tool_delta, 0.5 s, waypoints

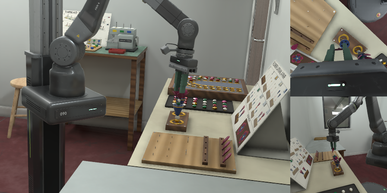R 151 385 1506, -6 100 -4, -54 0 84, 23. Base. Camera 538, 2 27 96, 100 -6 0

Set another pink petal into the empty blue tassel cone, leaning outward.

R510536520496501547495 B500500500
